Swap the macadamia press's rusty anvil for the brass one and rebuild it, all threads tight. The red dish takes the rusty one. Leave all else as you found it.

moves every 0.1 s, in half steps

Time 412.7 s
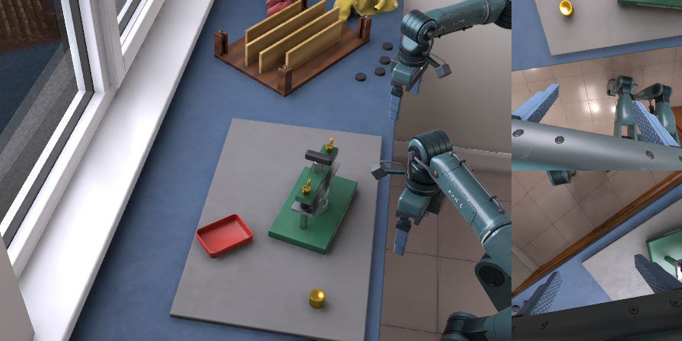C543 R592774605500600500447500415110e655729644 L577767498500600501553500585110e613723432

hold
R500494500 L500494500
R500480500e500480500 L500480500e500480500
R500464500e500462500 L500464500e500464500
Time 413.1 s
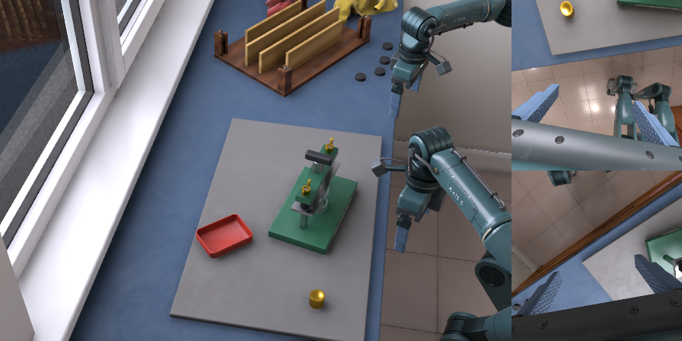C543 R592771605501600500447500415110e655728644 L577764498500600501553500585110e613721432

R500456500e500456500 L500456500e500456500
R500462500e500462500 L500462500e500460500
R500474500e500472500 L500474500e500470500
R500490500 L500490500
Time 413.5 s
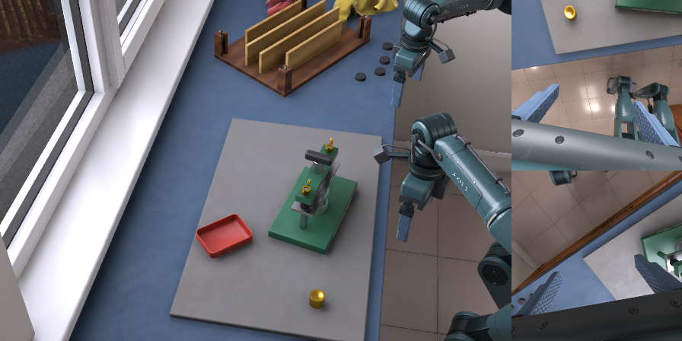C543 R592764605500600500447500415110e655720644 L577757498500600500553500585110e613713432

hold
hold
hold
hold
B501499503
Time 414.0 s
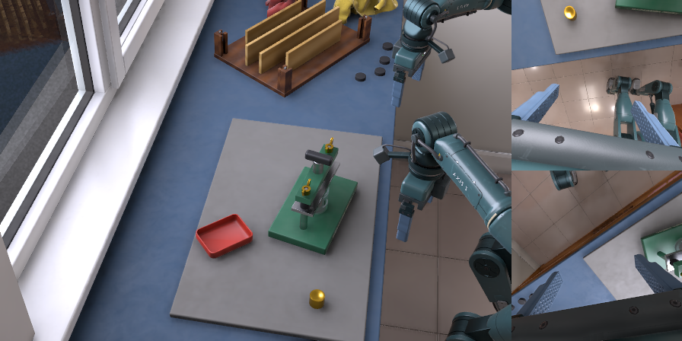C543 R592764605501600500447500415110e655720644 L577757498500600501553500585110e613713432

B507497513
B517493529
B527489546
B535486559
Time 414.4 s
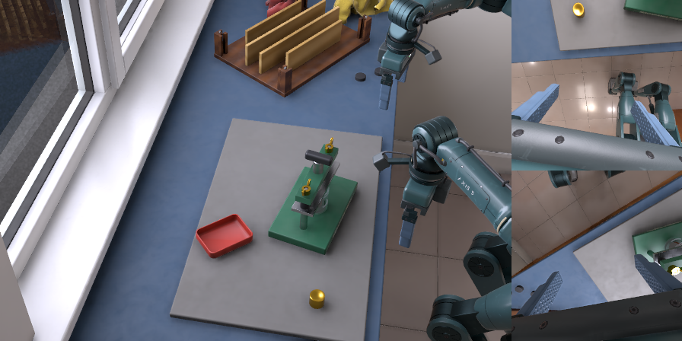C543 R581764602500600500456500410110e643720647 L577757494500600501545500589110e618713432

B539484566
B540484568
B538485565
B533487558
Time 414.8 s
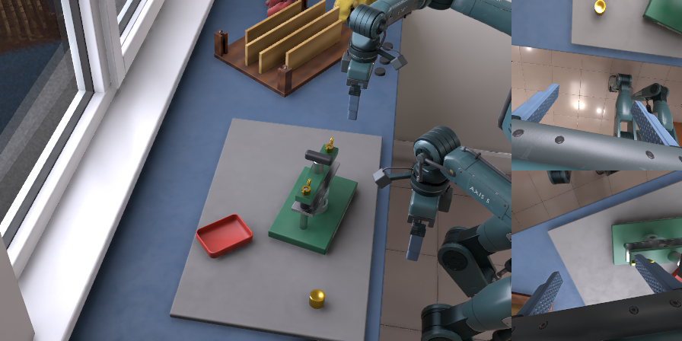C543 R559764593501600500474500403110e612720649 L576757486500600501526500596110e629713434

B526490545
B516494528
B506498511
hold
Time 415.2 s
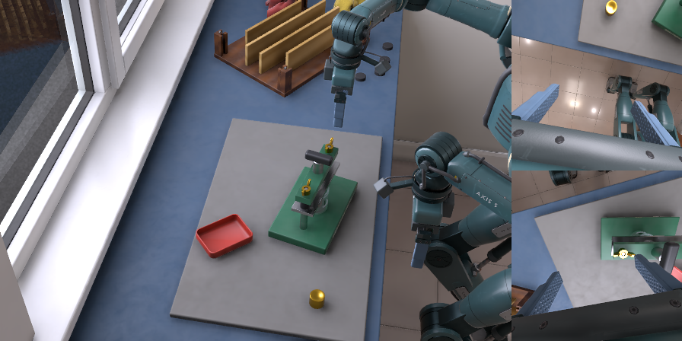C543 R552764588501600500481500402110e597720648 L577757483500600501519500598110e634713435

hold
hold
hold
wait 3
L498502500502500500500
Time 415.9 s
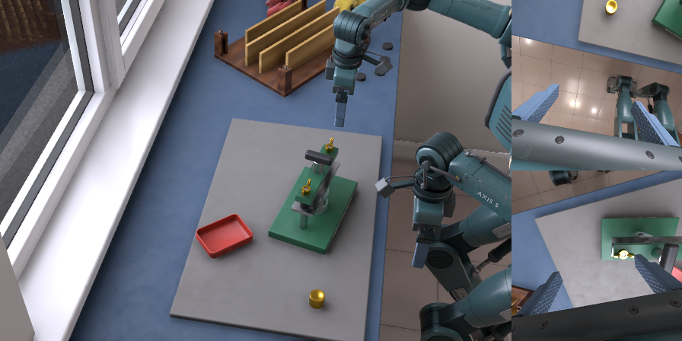C543 R552764588500600500481500402110e597720648 L577757483500600500520500598110e634713435

L498504502504500501500
L495508503508502499500
L493512505512502500500e495536491
L491514507514504500500e491546490
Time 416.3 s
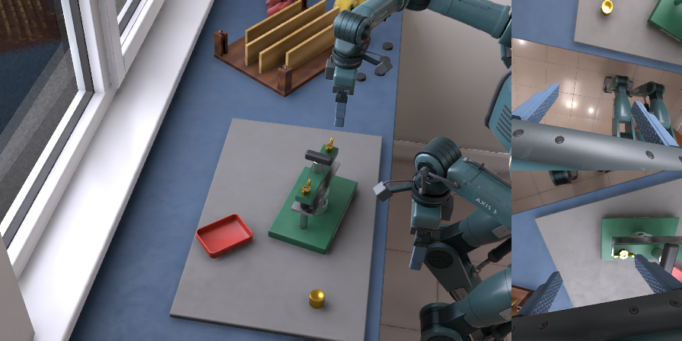C543 R552764589500600500481500402110e597719648 L576759484500600506520494598110e634717434

L490516513516506499500e487548492
L487518518516508499500e483552493
L484520526518510499500e472558497
L480520535518514499500e465558502
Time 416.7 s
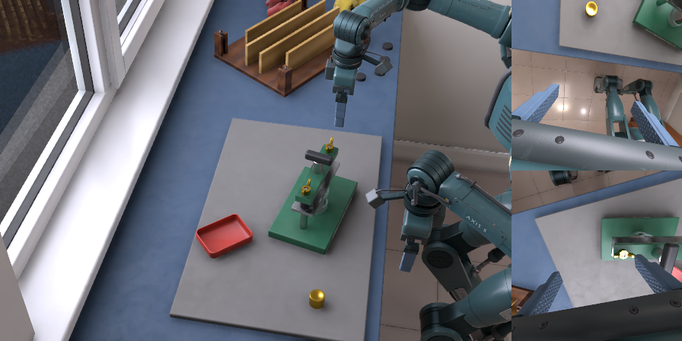C543 R552764589500600500481500402110e597720648 L573763487501598518526482595110e630728433

L476518545518520499500e456560507
Re500498498 L477516553518524499500e447554514
L476512561516526501500e440542518
L472508572514530502500e426538530
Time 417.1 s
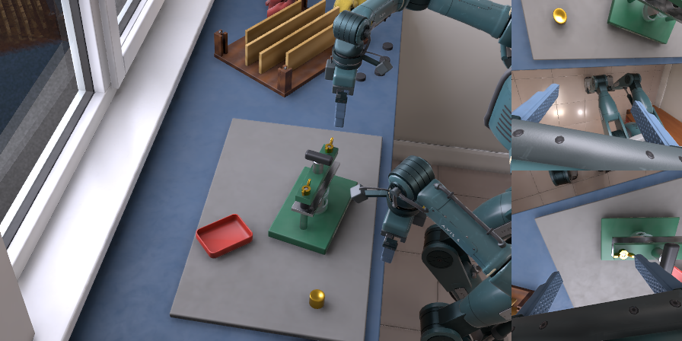C543 R552764588500600500481500402110e597719648 L568766498506595530541470586110e619739435

L473504577510534504500e421528538
L477500577505534505500e422514542
L481492578501534508500e423500546
L481488576496534510500e425486550
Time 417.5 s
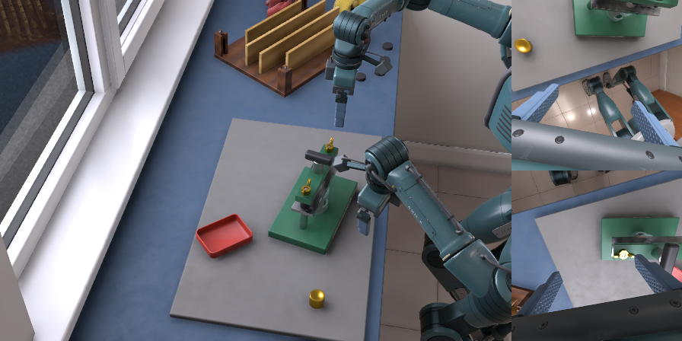C543 R552764588500600500481500402110e597719648 L563766515511594532562469572110e602743444

L484488570492534509500e431474551
L487486565488534510500e434464554
Re500502500 L491484557486530512500e445458552
Re500500500 L492482549484526512500e453456549
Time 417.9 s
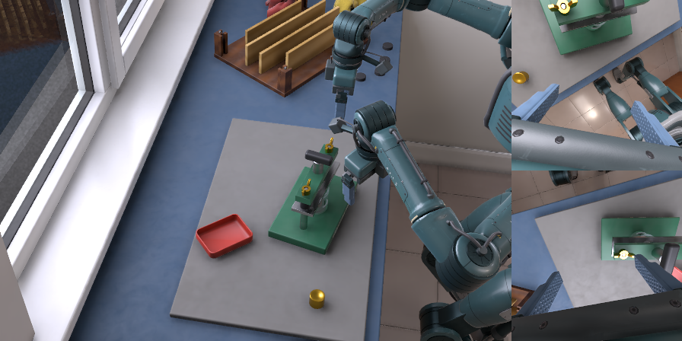C543 R552764589501600500481500402110e597720648 L560763529510597521580480557110e589736455

L491482541484524512500e462452548
L492486533484522512500e471456542
L494486525484516512500e480456533
L493488519486512510500e485462530
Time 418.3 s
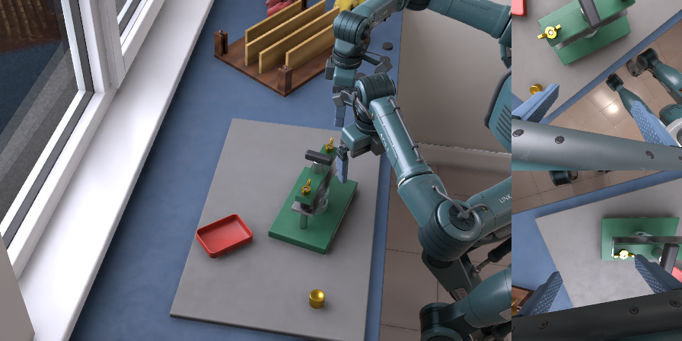C543 R552764589501600500481500402110e597719648 L559760536504600507589493545110e582726464

L493490515489510508500e490468523
L496492512493508505500e493478519
L497494506495504503500e496486512
hold
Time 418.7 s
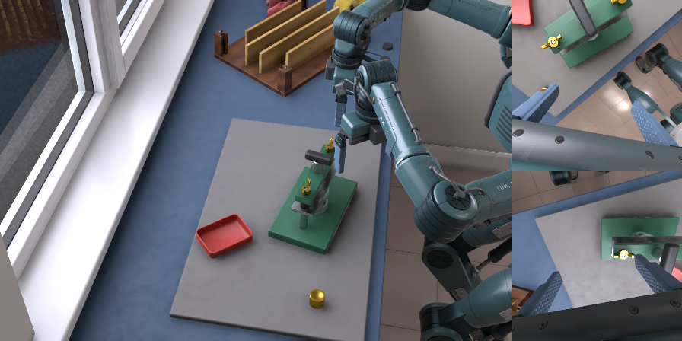C543 R552764589500600500481500402110e597719648 L558758539500600501591500540110e580721469

L500500500
hold
hold
R502510488494502499464 L500500500500500500460
R505522472486504498500 L500500500500500500460
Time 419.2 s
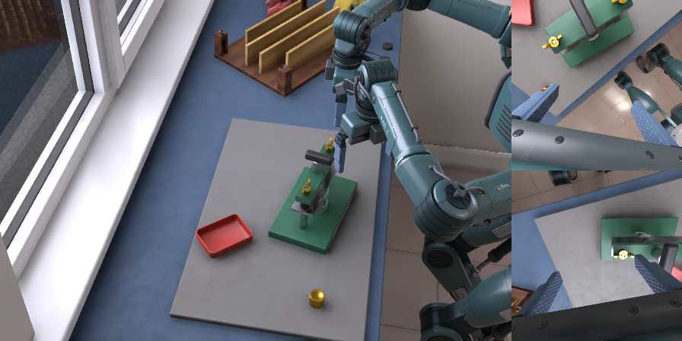C543 R552764588501600499480499402106e597720648 L558758539500600501591500540108e580721469

R510538453476508496500 L500500500500500500460
R515548436466512494500 L500500500500500500460
R523556413455518489500 L500500500500500500460
R529556395446524483500 L500500500500500500460
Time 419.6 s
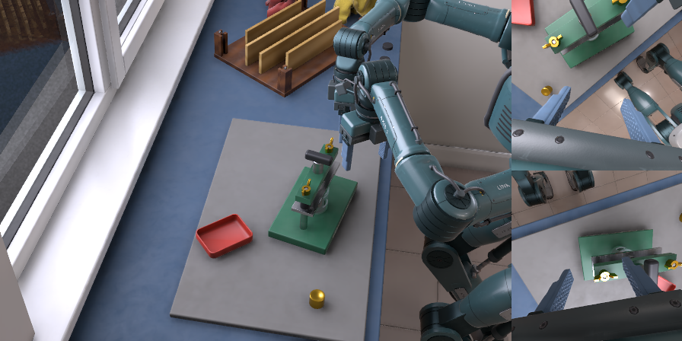C543 R556774574504597475471477407074e596730649 L558758539500600501591500540072e580721469

R537546388441530478500 L500500500500500500468
R540534393439532474500
R539518399440534470500
R537506409443536466500
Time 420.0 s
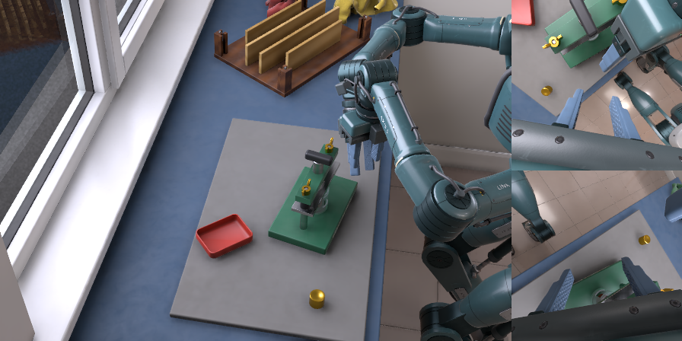C543 R564781552511576436445451433074e598749650 L558758539500600501591500540040e580721469

R533494420445536465500
R528484432446536461500
R521476445448534459500
R516474454448534457500 L500500502500502500500
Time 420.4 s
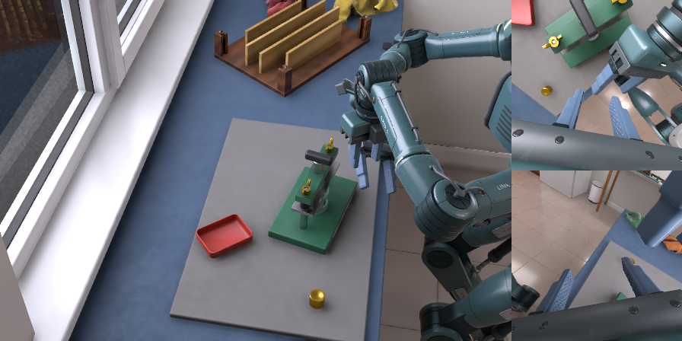C543 R570778537507542410417452471074e603766651 L558758539500600501591500540040e580721469

R509472467451534455500 L496500512500508500500
R504470478453534454500 L492500525500516500500
R498468489453534454500 L484500546500530500500
R492472499453532452500e540550503 L477500565500542500500
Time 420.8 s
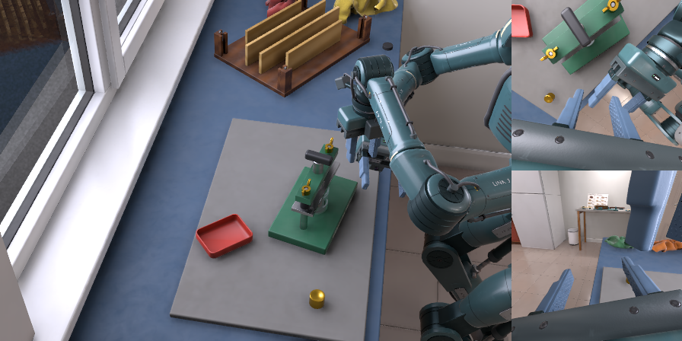C543 R571772531491509401402479507074e611779651 L556758544500600501596500529040e577721474

R489476508453532452500 L471500580500552500500
R485480518455532452500 L469502590500556502500
R481486527456532450500 L468502596500560502500
R478492535456532450500 L468506594500560500500
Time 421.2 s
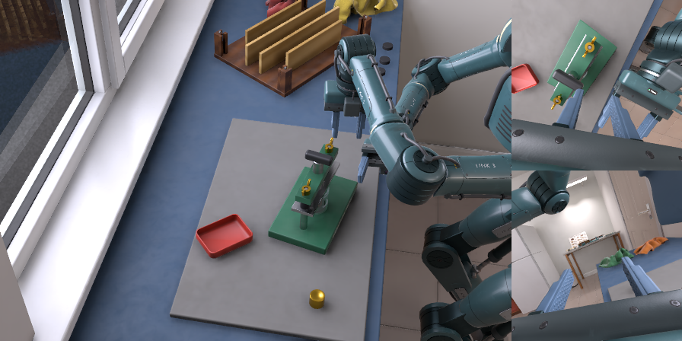C543 R567768535467484407407522530074e620788652 L550758563500600500599500489040e571721492

R479500543456532450500 L473518579500550500500e489500577
R480506549456532450500 L478536559502538502500
R481516556456532450500 L486552534502522502500
R482524562456532450500 L495564515502510500500
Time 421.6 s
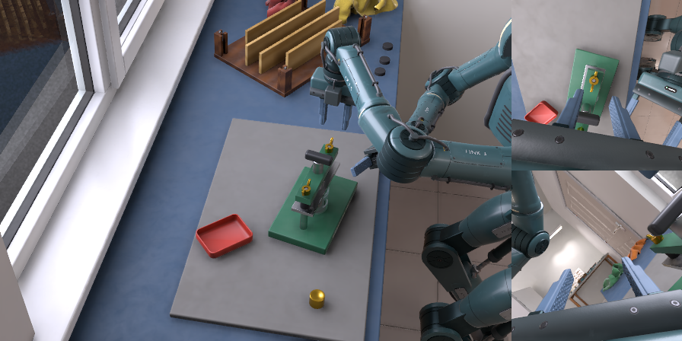C543 R563769545438474425431564535074e631797652 L545765576500600500592500461040e569723505

R485532566456534450500 L497554504
R490540571455534452500 L500538500
R498550575455536452500 L500518498
R504556576459536453500
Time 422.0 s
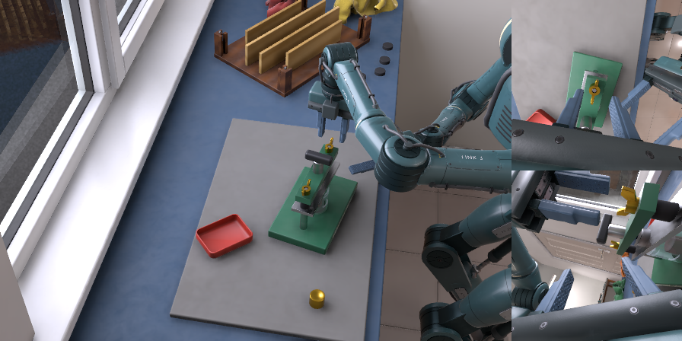C543 R561777560415481451467592522074e649806648 L545774576500600500592500460040e568728505

R511554569462534457500 L500500500
R515548559469530465500
R513538543478522476500
R509526530486516484500
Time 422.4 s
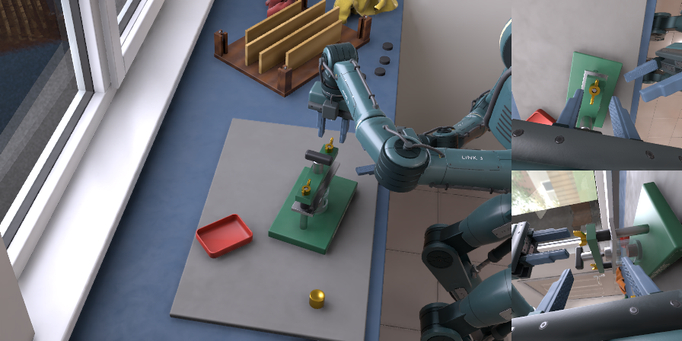C543 R563788573404497473496600503074e663810643 L545774576500600500592500460040e568728505

R504512515493508493500
R501504504
R500502500500500500500
hold
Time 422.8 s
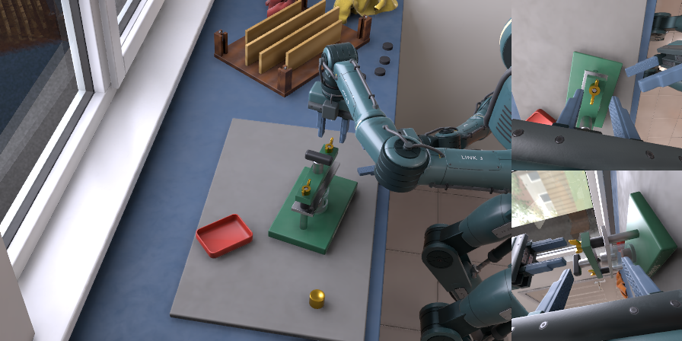C543 R564790575403500477500600500074e665810643 L545774576500600500592500460040e568728505

L500502500
L498512502500502500500
L495524503
L495532503
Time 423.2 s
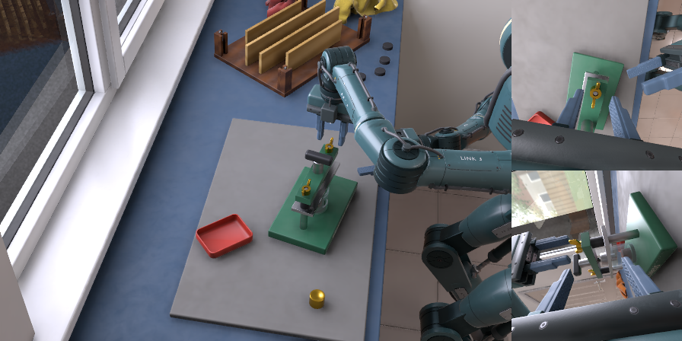C543 R564790575403500477500600500074e665810643 L544777576500600500591500459040e568729505

L498536502
L500532500
L500526500
L500514500
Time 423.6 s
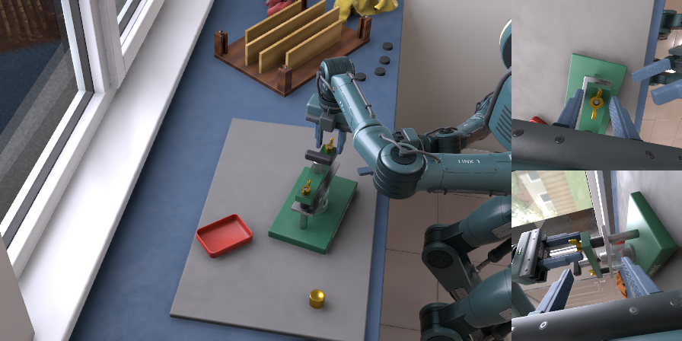C543 R564790575403500477500600500074e665810643 L544783577500600500591500459040e568733505

hold
hold
L500500500500502500460
hold
L500500500500500500500
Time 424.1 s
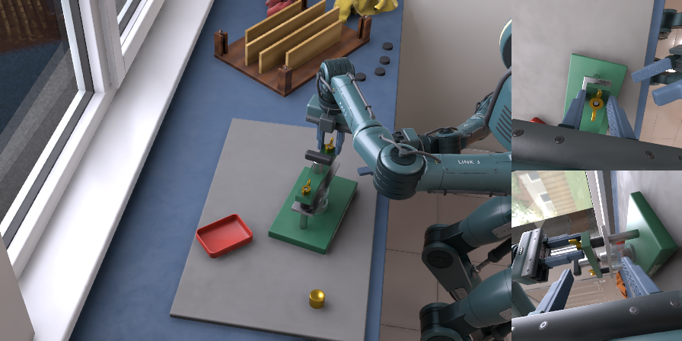C543 R564790575403500477500600500074e665810643 L544783577500600500591500458028e568733505

hold
hold
hold
hold
hold
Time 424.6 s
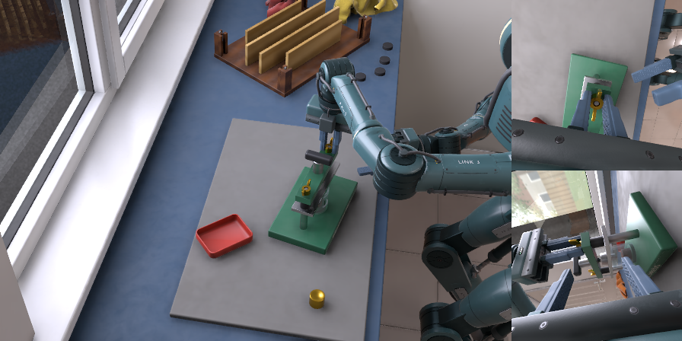C543 R564790575403500477500600500074e665810643 L544783577500600500591500459018e568733505

L500500500500484500500
L500500500500464500500e500492502
L500500500500440500500
L500500500498418498500
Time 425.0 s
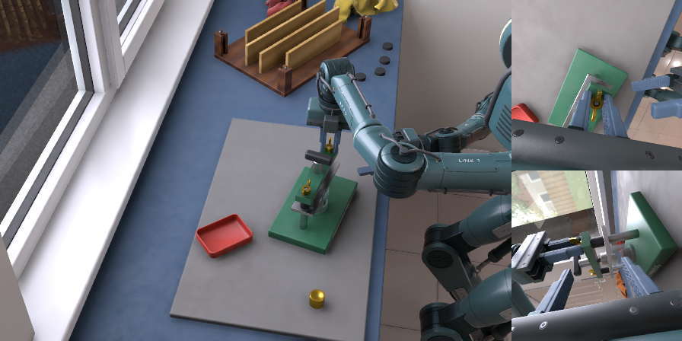C543 R564790575403500477500600500074e665810643 L544783577500600500599501489018e568732505

L500500498498406498500
L500500498500400498500e500494498
L502500498498402498500
L502500498498410498500
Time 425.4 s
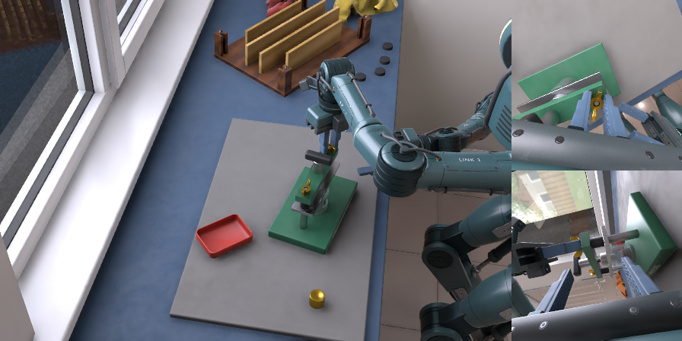C543 R564790575403500477500600500074e665810643 L544783577499600500583501556018e568731505

L502500500500432498500
L502500500500456498500
L504500501500478498500
L504500501500492498500
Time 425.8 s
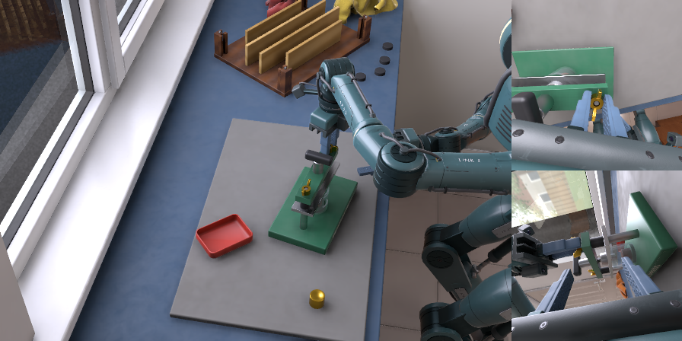C543 R564790575403500477500600500074e665810643 L544783577499600500563501577018e568732505

hold
hold
L504500501500502498534
hold
hold
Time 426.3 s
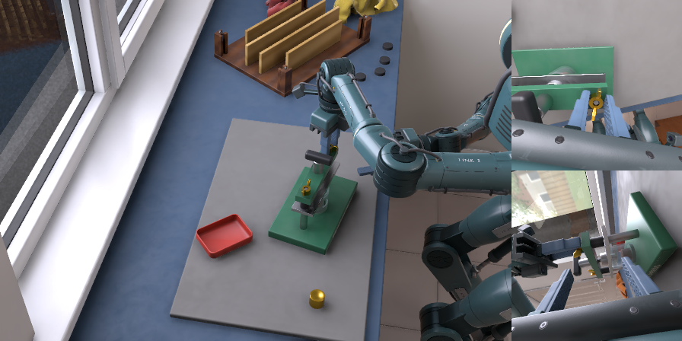C543 R564790575403500477500600500074e665810643 L544783577499600500563501577027e568732505

L500498500500500498500
hold
hold
hold
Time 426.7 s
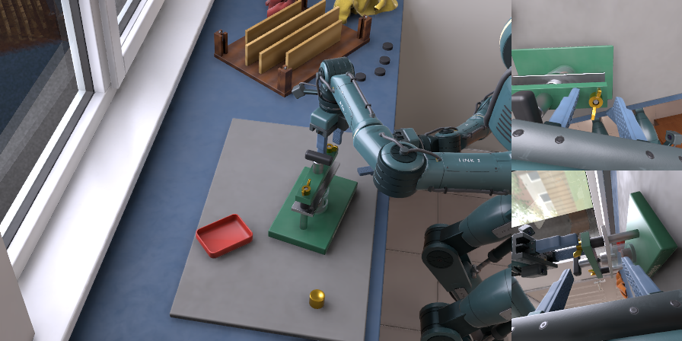C543 R564790575403500477500600500074e665810643 L544783577500600500563500577052e568732505

hold
L498496500
L498490498
L500486500
L504484503
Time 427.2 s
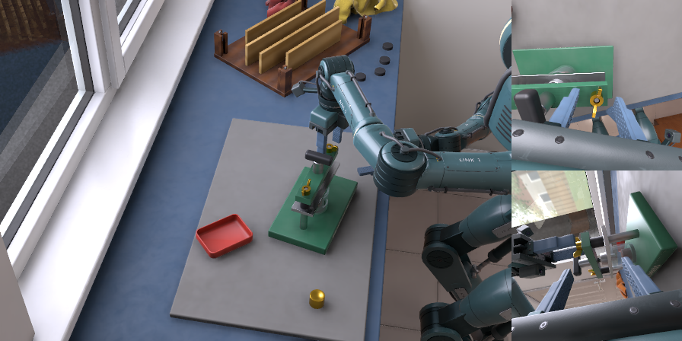C543 R564790575403500477500600500074e665810643 L544781576500600500563500577052e568731505

L512488504
L522494502
L535500500
L549500500e502492488
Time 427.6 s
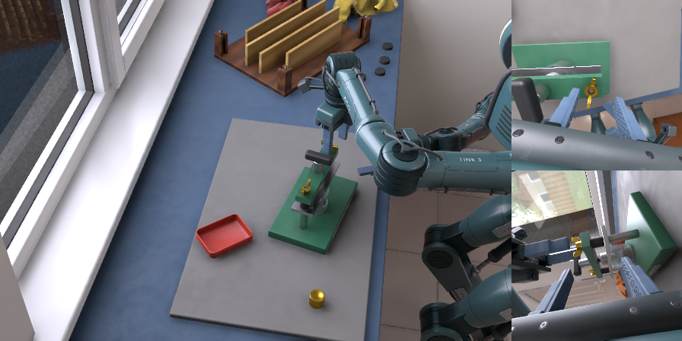C543 R564790575403500477500600500074e665810643 L548780577500600500563500577052e568730504

L546500514
L529498533
L506498552
L479498555
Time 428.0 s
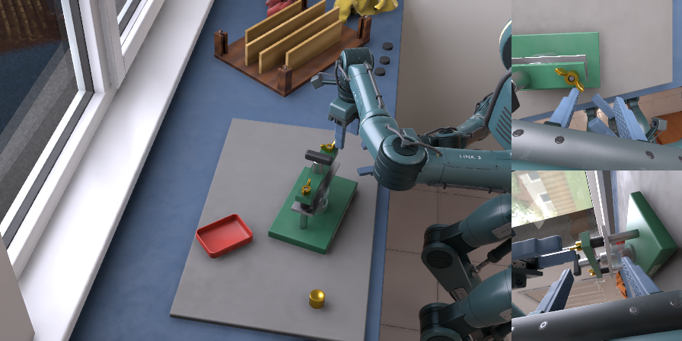C543 R564789575403500477500600500074e664811643 L554780582500600500563500577052e568729509

L457500541
L444500519
L447500491
L463500466
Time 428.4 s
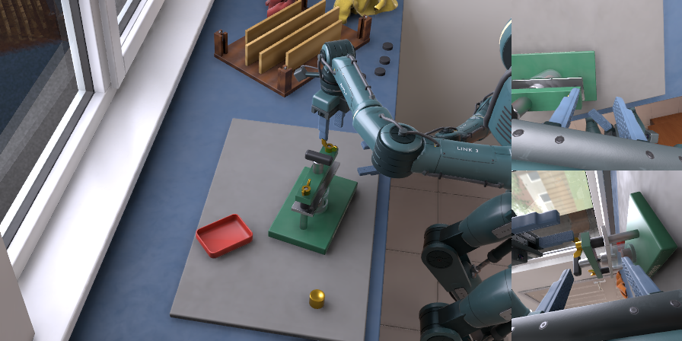C543 R564790575403500477500600500074e664811643 L545780587501600500563500577052e568730516

L490500450
L517500444
L542500456e501490443
L557500475e502490462
